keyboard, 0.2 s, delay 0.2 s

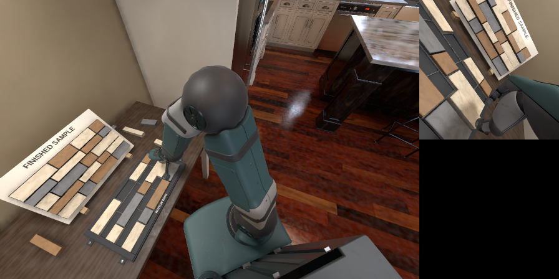R -224 668 375, 8 97 25, -94 -1 34, 20, tips 15 23 124, 15 72 125, 6 43 74. Base. Camera 1573, 0 80 60, 100 0 0

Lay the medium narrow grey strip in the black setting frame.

> d16 w38 i3 e1 l1 z2
